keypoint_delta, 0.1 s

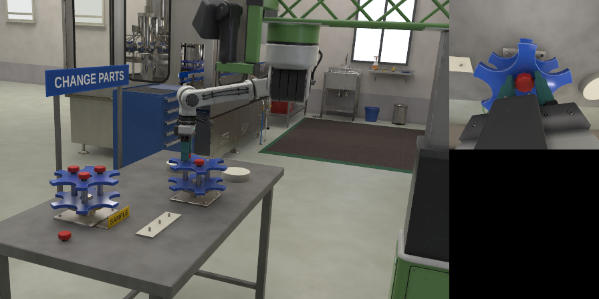R -122 444 1662, 0 100 0, 9 0 100, 41. Base. Camera 604, 1 24 97, 100 -5 0

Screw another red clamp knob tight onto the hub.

R500500500531499505472499495 B500500500
